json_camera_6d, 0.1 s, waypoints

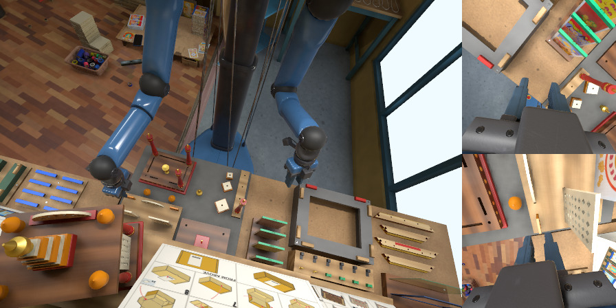R -411 143 898, -13 45 88, -22 86 -47, 20. L 231 100 854, -5 65 76, -95 21 -24, 35. Base. Camera 1822, 13 -45 -89
{"right": {"position": [-0.411, 0.143, 0.898], "rotation": [0.967, 0.254, 0.007, -0.221, 0.855, -0.469], "gripper": 0.020}, "left": {"position": [0.231, 0.100, 0.854], "rotation": [0.319, 0.726, -0.609, -0.947, 0.213, -0.242], "gripper": 0.035}, "base": [0.000, 0.000, 0.000]}

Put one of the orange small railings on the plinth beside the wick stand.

{"right": {"position": [-0.414, 0.152, 0.916], "rotation": [0.964, 0.266, 0.001, -0.235, 0.855, -0.463], "gripper": 0.020}, "left": {"position": [0.228, 0.109, 0.871], "rotation": [0.306, 0.728, -0.614, -0.951, 0.201, -0.237], "gripper": 0.035}, "base": [0.001, 0.000, 0.000]}
